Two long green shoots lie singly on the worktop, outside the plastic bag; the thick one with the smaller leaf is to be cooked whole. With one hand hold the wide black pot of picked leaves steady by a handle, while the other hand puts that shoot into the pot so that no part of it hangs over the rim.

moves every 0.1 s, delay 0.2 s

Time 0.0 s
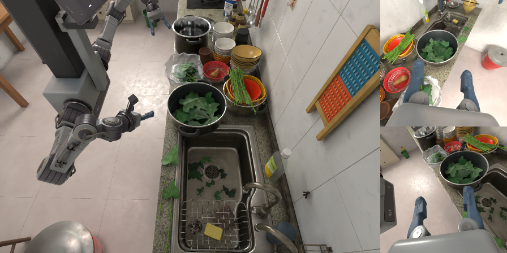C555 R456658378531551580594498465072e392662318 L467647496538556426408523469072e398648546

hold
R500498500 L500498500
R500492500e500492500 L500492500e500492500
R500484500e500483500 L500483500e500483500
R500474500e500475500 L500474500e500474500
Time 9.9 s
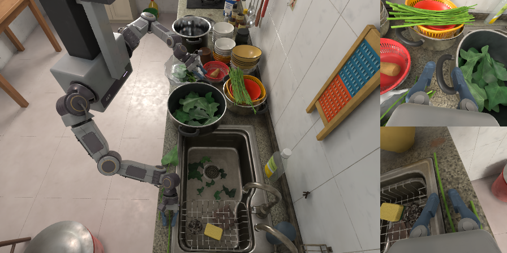C555 R480743290496560420400500505018e421697340 L523708484573557462454500411032e441662546

R498502500501500501491 L502503499
R496500500 L504507499
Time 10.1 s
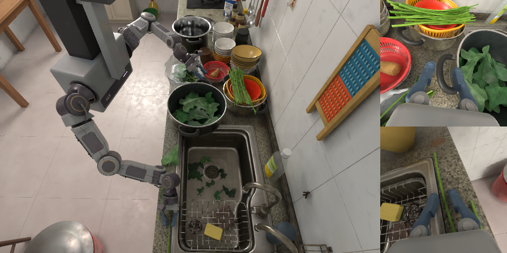C555 R480743290496560420400500505018e421697340 L523708484573557463454500411032e441662546

R494500500 L506513497500499500500
R492501500 L506518497
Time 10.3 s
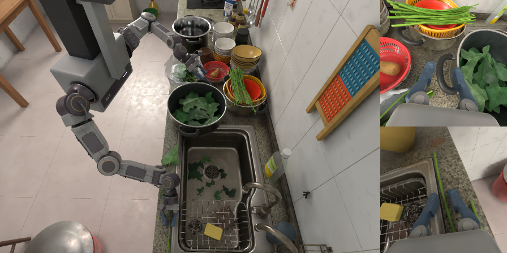C555 R481743290496560420400500505018e421697340 L523709484573557463454500411032e441662546

R494502500 L505520497
R498502499 L506519498500499500500
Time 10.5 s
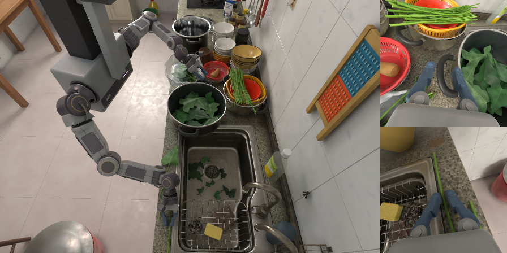C555 R480743290496561421400500505009e420697340 L524711483573557463455500411032e443661546

R500502500 L505517499
R500502500500500500497 L503515499
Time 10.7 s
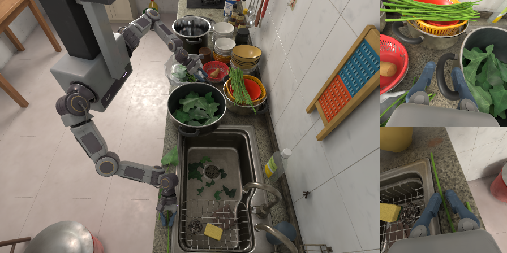C555 R479743289495561421400499505009e419697339 L525714483573557463455500411032e447658545

L501511499
L501507499
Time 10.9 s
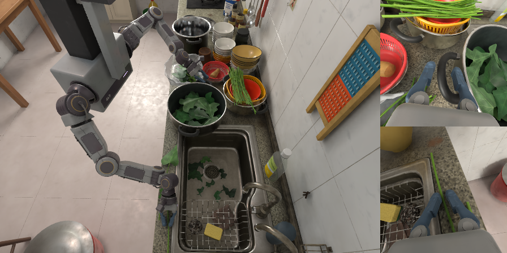C555 R479743289495560421400500505009e419697340 L526717483573557464456500410032e451654544

L501504500
hold
